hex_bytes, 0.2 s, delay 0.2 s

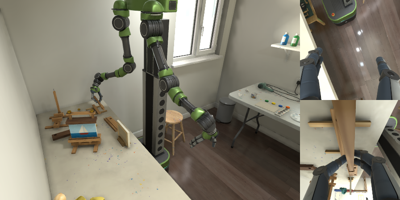R -496 863 1572, 22 90 -37, 80 6 60, 10, tips 0 -14 144, 12 14 146, -12 14 146. L 340 783 878, -16 95 26, 98 13 12, 126, tips 0 75 145, 12 -74 147, -12 -74 147. Base. Camera 955, 1 47 88, 100 -1 0

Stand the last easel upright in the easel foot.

7E65A07B08779D7633FFF800800800800800800800800800800800800800800800000800800800800800800800800800800800800
